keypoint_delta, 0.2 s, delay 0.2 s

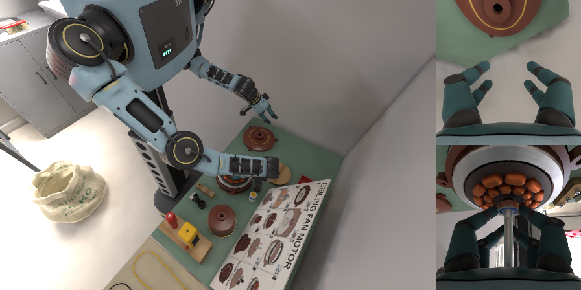R 51 722 436, -47 75 48, -72 0 -70, 31, tips 18 -23 131, 19 24 131, -19 5 131, -19 -7 131. L 224 652 677, 60 79 16, -25 0 97, 57, tips 18 37 131, 19 -37 131, -19 -37 131, -19 37 131. Base. Camera 1583, -2 79 61, 100 2 0

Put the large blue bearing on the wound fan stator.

R500499500507501507493501494t500494500i500506500m500506500r500494500 L487556473488500510504499525t500500500i500500500m500500500r500500500 B500500500
